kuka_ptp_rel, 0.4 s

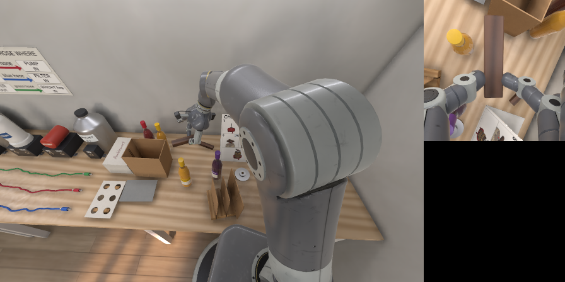R joints -65 19 -30 101 16 70 -38, 430 427 315, -10 36 -93, 79 59 14, 20, tips 0 -24 175, 30 102 174, 0 19 177, -30 99 175. Torso joints 755. Base. Camera 13 182 841, 61 21 -76, 32 -95 0

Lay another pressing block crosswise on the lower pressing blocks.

PTP_REL {A1 4.30, A2 -8.84, A3 -2.46, A4 6.46, A5 -5.82, A6 2.64, A7 -2.80}
GRIP(5.1)
